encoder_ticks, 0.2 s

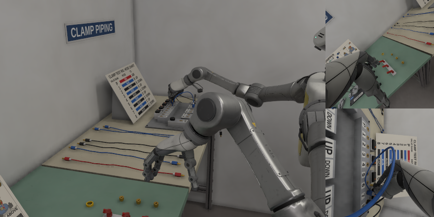R joints 51 46 -9 57 -129 55 114, 859 -449 951, 49 -48 -72, 69 72 -1, 0, tips 17 39 134, 18 63 135, 7 49 67, -12 46 60. L joints -12 70 48 135 81 -97 27, 403 528 1052, 0 0 -100, -100 0 0, 104, tips 9 10 133, 25 -112 135, 7 -113 135, -11 -113 131. Torso joints 649. Base. Camera 120 1146 1469, 43 -85 -32, -89 -45 -1
2632,2569,1943,2692,578,2678,3347,0,17,39,134,18,63,135,7,49,67,-12,46,60,1914,2844,2594,3583,2972,948,2354,104,9,10,133,25,-112,135,7,-113,135,-11,-113,131,649,0,0,2048

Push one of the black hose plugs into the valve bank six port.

2632,2569,1943,2692,578,2678,3347,0,18,55,129,20,47,128,7,49,68,-11,47,60,1913,2844,2594,3583,2972,948,2354,104,9,10,133,25,-112,135,7,-113,135,-11,-113,131,649,0,0,2048
